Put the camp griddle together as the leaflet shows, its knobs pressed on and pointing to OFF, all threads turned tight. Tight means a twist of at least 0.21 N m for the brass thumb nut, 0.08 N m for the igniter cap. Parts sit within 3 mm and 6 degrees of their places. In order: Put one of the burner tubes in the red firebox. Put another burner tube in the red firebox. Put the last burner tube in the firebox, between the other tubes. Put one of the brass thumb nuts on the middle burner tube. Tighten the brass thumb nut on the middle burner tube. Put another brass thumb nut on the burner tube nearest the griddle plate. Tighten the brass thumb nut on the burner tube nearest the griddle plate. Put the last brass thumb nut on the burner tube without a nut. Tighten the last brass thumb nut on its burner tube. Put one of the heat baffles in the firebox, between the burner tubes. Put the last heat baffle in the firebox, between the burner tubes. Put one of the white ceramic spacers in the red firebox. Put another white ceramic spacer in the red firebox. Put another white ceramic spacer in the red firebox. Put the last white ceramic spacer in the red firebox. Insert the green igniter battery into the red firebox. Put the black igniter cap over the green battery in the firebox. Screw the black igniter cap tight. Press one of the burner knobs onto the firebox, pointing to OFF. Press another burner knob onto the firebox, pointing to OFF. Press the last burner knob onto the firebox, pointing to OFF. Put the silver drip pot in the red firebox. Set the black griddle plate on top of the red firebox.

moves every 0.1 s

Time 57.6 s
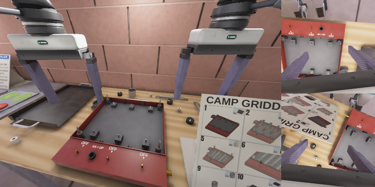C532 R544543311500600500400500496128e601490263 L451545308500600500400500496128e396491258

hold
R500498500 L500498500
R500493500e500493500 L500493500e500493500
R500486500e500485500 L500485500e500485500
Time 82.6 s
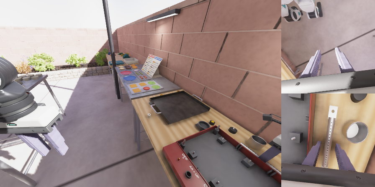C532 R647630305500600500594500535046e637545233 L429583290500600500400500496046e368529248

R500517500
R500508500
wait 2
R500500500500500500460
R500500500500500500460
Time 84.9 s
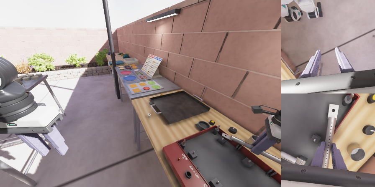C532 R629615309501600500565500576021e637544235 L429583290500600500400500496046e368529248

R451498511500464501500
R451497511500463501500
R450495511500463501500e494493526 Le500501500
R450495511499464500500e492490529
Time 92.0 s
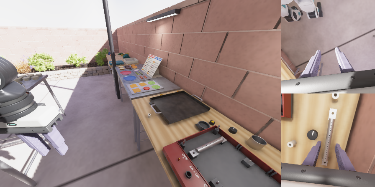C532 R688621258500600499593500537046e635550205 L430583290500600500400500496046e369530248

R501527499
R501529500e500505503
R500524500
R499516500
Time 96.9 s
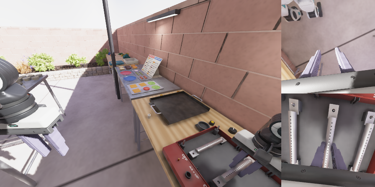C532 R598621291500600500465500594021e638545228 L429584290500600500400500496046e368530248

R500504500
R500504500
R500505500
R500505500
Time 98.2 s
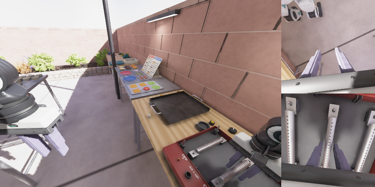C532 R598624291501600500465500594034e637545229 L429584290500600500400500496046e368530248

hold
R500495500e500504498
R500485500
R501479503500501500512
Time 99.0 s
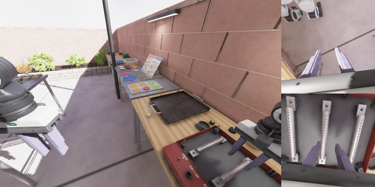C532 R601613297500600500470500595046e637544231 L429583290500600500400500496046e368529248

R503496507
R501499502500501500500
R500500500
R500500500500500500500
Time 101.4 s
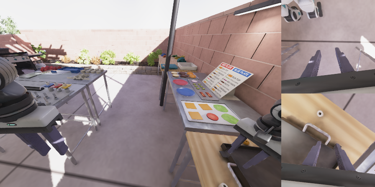C532 R601612298500600500471500596046e637544232 L430583290500600501400500496046e368530244

R501501500 L501500501 B554498460
B559497456
B563497453
B564497452
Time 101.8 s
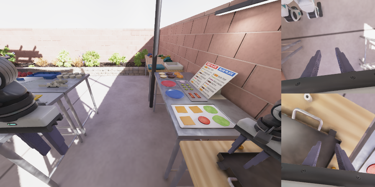C532 R601612298500600500471500596046e637544231 L430583290500600500400500496046e368529242

B562498453
B557498456
B551498461
B542498467
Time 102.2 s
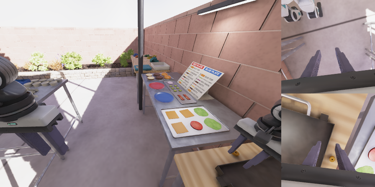C532 R601612298500600500471500596046e637544231 L430583290500600500400500496046e368529244

B532499475
R500499499 B521500484
R499499500 B509500493
R499499500
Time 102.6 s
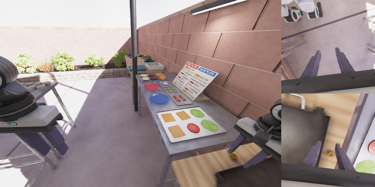C532 R601612298500600500470500596046e637544232 L430583290500600500400500496046e369529248

hold
L500500499
hold
hold
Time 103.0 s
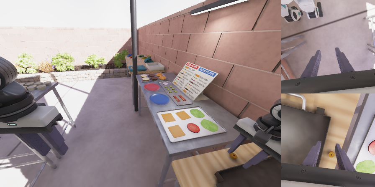C532 R601612298500600500471500596046e637544232 L430583290500600500400500496046e368530248

hold
R508497502500506500500
R519494506500514500500
R533496510500524500500
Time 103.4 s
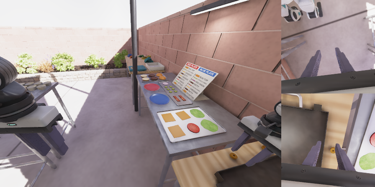C532 R607611300500600500485500599046e637544232 L430583290500600500400500496046e368530248

R544501514500532500500
R550504516500536500500
R553505517500538500500
R554505517500540499500
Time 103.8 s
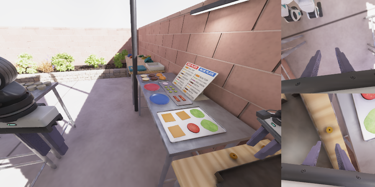C532 R629612307499600499540501592046e637544232 L430583290500600500400500496046e368530248

R554505517501540499500
R554505517501539499500
R554506517500539499500
R552507517500538498500
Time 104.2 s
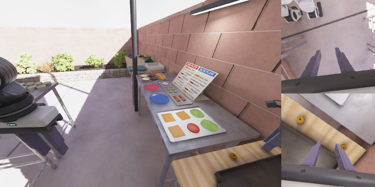C532 R653615315499600499585501553046e636543240 L430583290500600500400500496046e368530248

R548507516500535498500e492497531 Le500500500
R537509512501526499500
R524510509501517499500
R512508505500508498500
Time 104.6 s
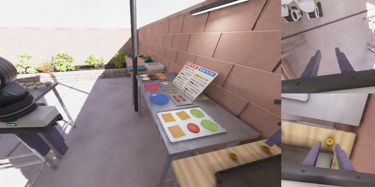C532 R666619319499600500598501520046e632543252 L430583290500600500400500496046e368530248

hold
hold
hold
R501509500
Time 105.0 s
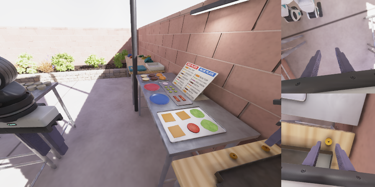C532 R667619319500600500598500520046e632543253 L430583290500600500400500496046e368530248

R501518500
R501523499
R501523500
R501520500
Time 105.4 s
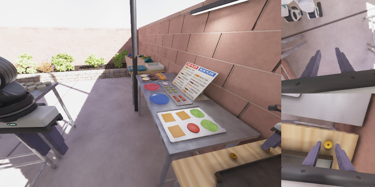C532 R667629319500600500598500520046e631546255 L430583290500600500400500496046e368530248

R500515500
R500508500
R500502500
hold
R500500500500500500460
R500500500500500500460
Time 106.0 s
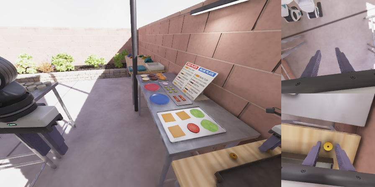C532 R667632319500600500598500520046e631547256 L430583290500600500400500496046e368530248

R500500500500500500460
hold
R500500500500500500462
hold
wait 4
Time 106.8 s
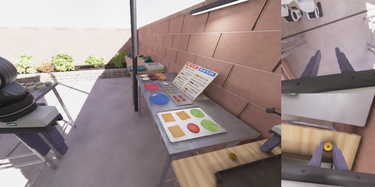C532 R667632319500600500598500520027e631547256 L430583290500600500400500496046e368530248

R500488499
R500476497
R501468489
R502466480500499501500
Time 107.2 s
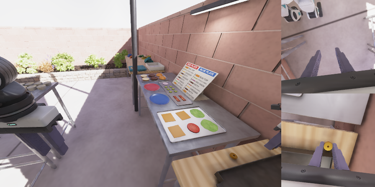C532 R668623317501600500598499520027e633545251 L430583290500600500400500496046e368529248

R503473466500497501500
R502484454500495500500
R499489450500495500500
R496491451499494501500
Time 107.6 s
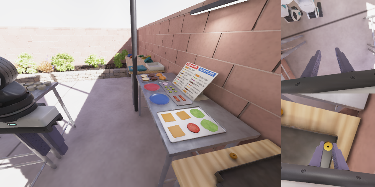C532 R668615299501600501596499526027e637544230 L430583290500600500400500496046e368530248

R496493461499495501500
R497495473499497501500e498506475
R499498486
hold
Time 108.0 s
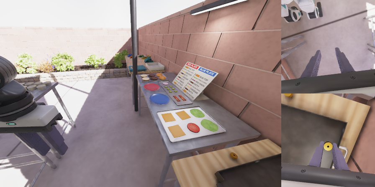C532 R667612286500600500595500531027e637546217 L430583290500600500400500496046e369529248

R500500500
hold
hold
hold
B498500496
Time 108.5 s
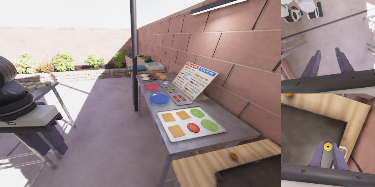C532 R667612286500600500595500531027e637545218 L430583290500600500400500496046e368529248

B493500484
B487500467
R501500497 L501499499 B481501451
B476501441
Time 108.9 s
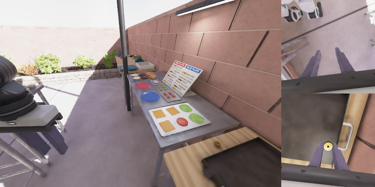C532 R667612286500600499595500531027e637545222 L430583290500600500400500496046e368529246

R500499499501500500500 L501500500 B474501436
R500499499 B474502436
B477502441
B481501452
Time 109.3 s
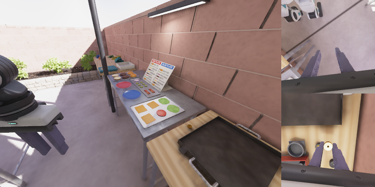C532 R668612286500600501595500531027e637546221 L430583290500600500400500496046e368529248

R499500502 B487500467
L499500500 B494500484
R499500503
hold
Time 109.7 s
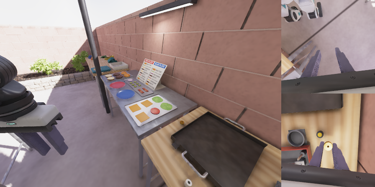C532 R667612286500600500595500531027e637546217 L430583290500600500400500496046e369529248

hold
hold
R500496489500504500500
R499492477500510500500
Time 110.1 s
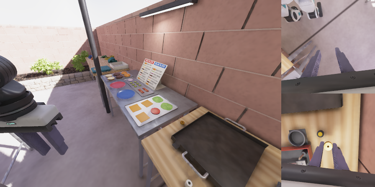C532 R667611283500600500596500527027e637546216 L430583290500600500400500496046e369529248

R500493460500517500500
R500497447500523500500e489507455
R499500440500525501500e484508450
R499501439500526501500e481507453
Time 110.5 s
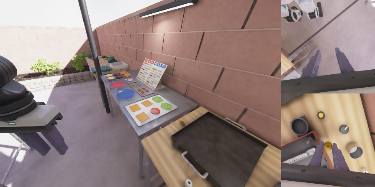C532 R667609260500600501600500493027e632548197 L430583290500600500400500496046e369529248

R499501439499526500500e477505454
R499501439499526500500e475505458
R499502441500525501500e473503461
R499506446500523501500e474503467
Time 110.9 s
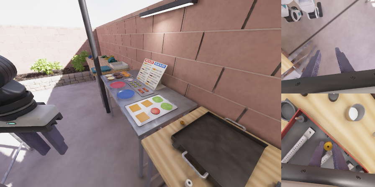C532 R667610234500600501589500455027e621550177 L430582290500600500400500496046e369529248

R500512460499517500500e480506478
R500516477499510500500
R500512491499504500500
hold
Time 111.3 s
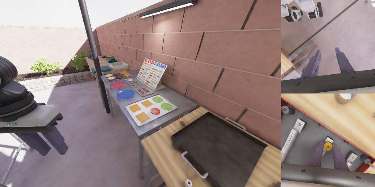C532 R667616225500600500582500443027e615553171 L430583290500600500400500496046e368529248

R500499500500500500500
hold
R500500500
R501502501
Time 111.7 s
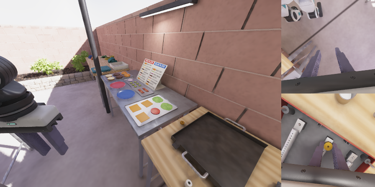C532 R667616225500600500582500443027e615553171 L430583290500600500400500496046e369529248

R501504501
R500505501
R500505501
R500505500
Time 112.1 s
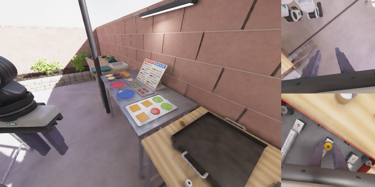C532 R667618225500600500582500443027e615553171 L430583290500600500400500496046e369529248

R500505500
R500505500
R500504500
R500503500
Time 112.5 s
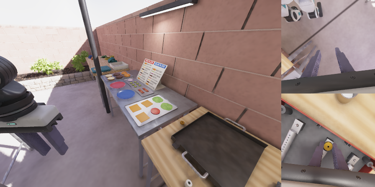C532 R667620225500600500582500443027e615554171 L430583290500600500400500496046e369529248

hold
hold
R500502500500516500500
R500501500500532500500e499506500
R500501500500538500500
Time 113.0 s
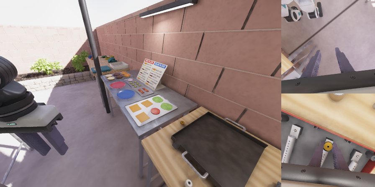C532 R667620225500600500567500426027e615554171 L430583290500600500400500496046e369529248

R500501500500539500500
R500501500500539500500e500505501
R501501500500536500510
R501501500500522500506
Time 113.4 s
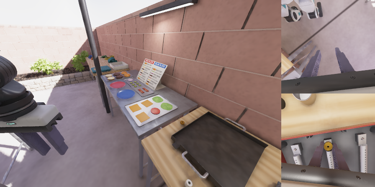C532 R667619225500600500516500401027e615556171 L430583290500600500400500496046e369529248

R501501500500508500500
hold
hold
hold
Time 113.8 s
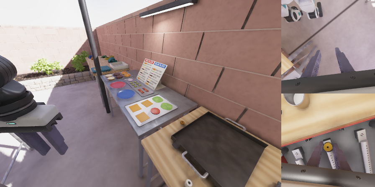C532 R667620225500600500509500400033e615556171 L430583290500600500400500496046e369529248

R499499500
R499493500
R500488500
R500490500
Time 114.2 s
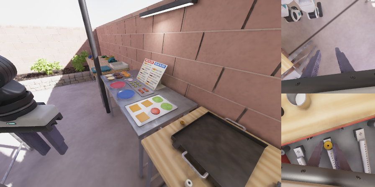C532 R667616225500600500510500400033e615555171 L430583290500600500400500496046e369529248

R500496499500500500467e499504500
Re499504500
R501500500
hold
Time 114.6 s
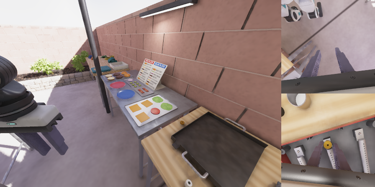C532 R667616225500600500509500400025e615556171 L430583290500600500400500496046e369529248

hold
hold
hold
R500504500
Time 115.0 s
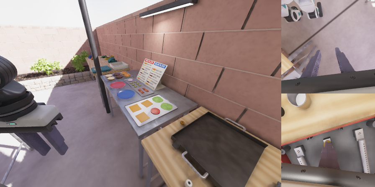C532 R667616225500600500510500400000e615556171 L430583290500600500400500496046e369529248

R500508500500504500500
R500506500500524500500
R500505500500545500500e498509500
R500505500500554500500
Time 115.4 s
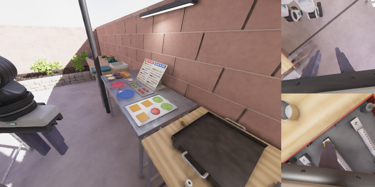C532 R667617225500600500465500406000e615557172 L430583290500600500400500496046e369529248

R500505500500556500500e499496498
R500505500500557500500
R500505500500557500500
R500505500500557500500e499506500
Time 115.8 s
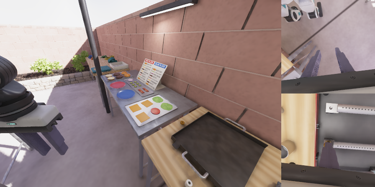C532 R667617225500600500407500464000e615556171 L430583290500600500400500496046e369529248

R501505500500557500500e499510501
R501505500500557501500e499511502
R501505499500554500500e498510501
R501504499500534500500e498506500
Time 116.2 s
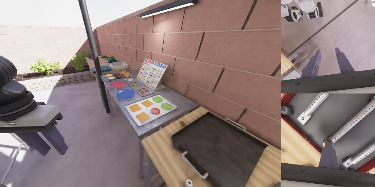C532 R667617225500600500409500541000e615559172 L430583290500600500400500496046e369529248

Re499501499
R501504499500502500500
hold
hold
R501501499
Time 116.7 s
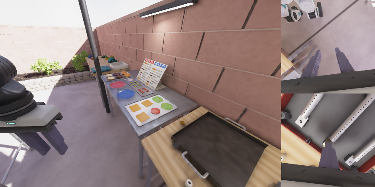C532 R667617225500600500411500545000e615559172 L430583290500600500400500496046e369529248

R501499499500496500500
R500498499500476500500e500496499
R499498500500453500500
R500500500500443500500e500495499
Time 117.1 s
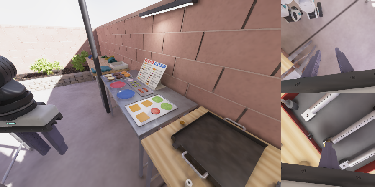C532 R667616225500600500400500510000e615557171 L430582290500600500400500496046e369529248

R500501500500441500500
R500500500500441500500e500495499
R500500500500441499500
R500500501501441499500e500495499
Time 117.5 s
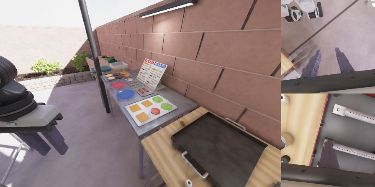C532 R667617225500600500430500429000e615555171 L430583290500600500400500496046e369529248

R500500500500441500500
R500500500500441500500e500496499
R500500500500441500500
R500500500500441500500e500495499
